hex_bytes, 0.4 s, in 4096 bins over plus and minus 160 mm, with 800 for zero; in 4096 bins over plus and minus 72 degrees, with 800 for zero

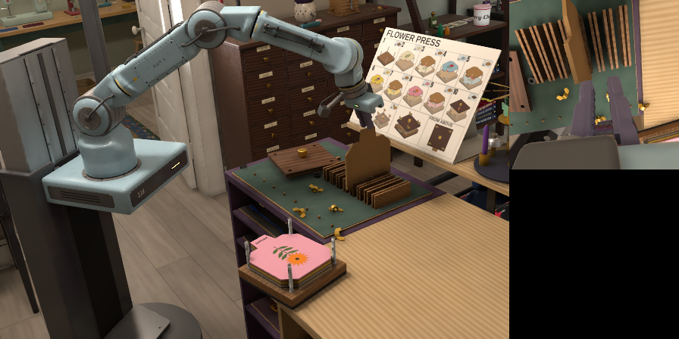R 225 571 1440, 28 95 10, 51 -6 -86, 13. Base. Camera 788, -4 42 90, 100 10 0

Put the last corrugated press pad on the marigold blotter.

88B71081683A7D8823D1C800800800
